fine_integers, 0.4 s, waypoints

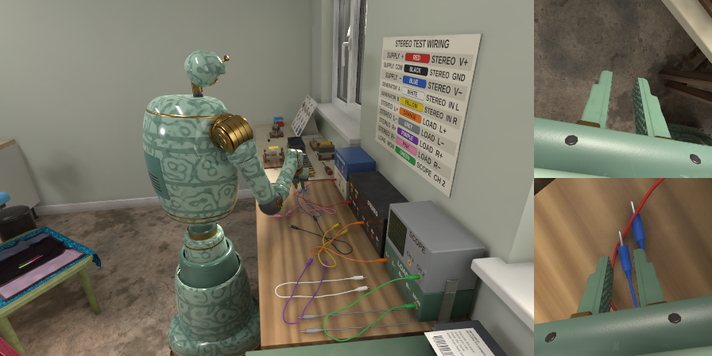R 503 -79 39, 38 26 -89, 56 -83 0, 23. L 445 503 160, 39 1 -92, 1 -100 -1, 23. Base. Camera -428 -1106 707, 53 74 -41, 79 -60 -7
50253,-7863,3942,-27989,-8585,-6762,2256,44475,50253,16023,-30645,-74,-6306,2319,0,0,0

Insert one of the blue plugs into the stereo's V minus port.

50520,-7739,1761,-27856,-8534,-6990,1756,44456,50235,16042,-30641,-72,-6309,2319,2,7,4
